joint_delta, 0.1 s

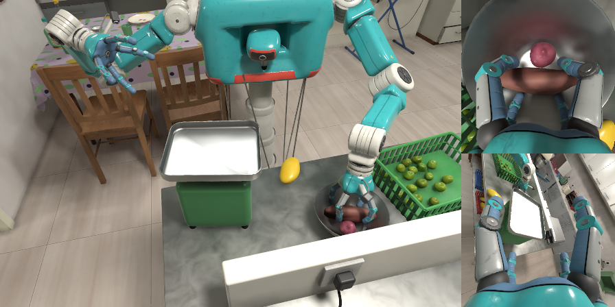R joints 8 59 36 117 117 -80 59, 373 -368 400, 49 81 -32, 87 -50 5, 126, tips 0 -71 123, 71 0 123, 0 71 123, -71 0 123. L joints 55 25 -45 66 -133 79 -16, 599 172 48, 27 -6 -96, 54 -82 20, 79, tips 0 47 122, 46 0 123, 0 -46 123, -55 0 124. Torso joints 528. Camera 1051 -139 727, -72 0 -69, 5 100 -6

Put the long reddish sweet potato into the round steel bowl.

R507496471541477535531482t500511500i489500500m500489500r511500500 L513511506522511525508499t500499501i500500500m500500500r503500500
